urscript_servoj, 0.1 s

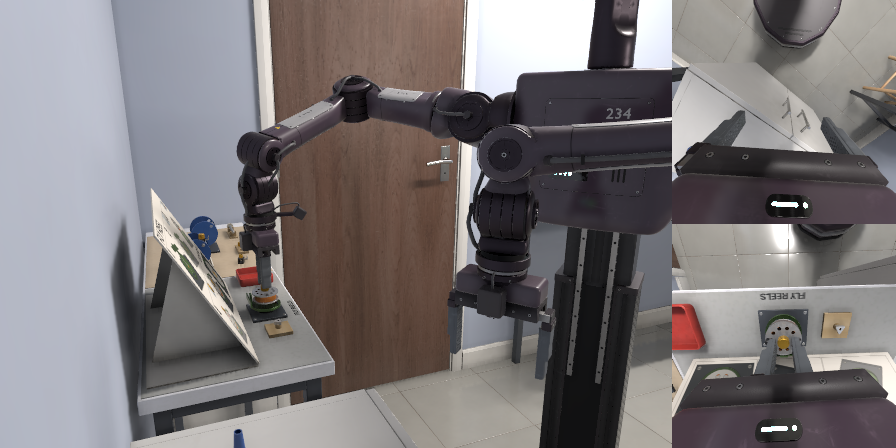R joints 15 100 -35 89 -70 10 118, 343 -591 76, 0 0 -100, 52 86 0, 21. L joints 94 6 -97 87 -84 4 172, 441 -45 115, 0 0 -100, 0 100 0, 110. Torso joints 762. Base. Camera 1081 155 486, -77 -57 -27, -59 81 -2
servoj([0.2534, 1.7471, -0.6112, 1.5548, -1.2190, 0.1741, 2.0531]) # right
rq_move(206) # right
servoj([1.6415, 0.0972, -1.6900, 1.5254, -1.4608, 0.0741, 2.9991]) # left
rq_move(0) # left
set_torso([0.762])
set_base([0.000, 0.000, 0.0000])

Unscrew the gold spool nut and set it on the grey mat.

servoj([0.3012, 1.7357, -0.6422, 1.5482, -1.2368, 0.1651, 2.4968]) # right
set_base([0.000, 0.000, -0.0003])
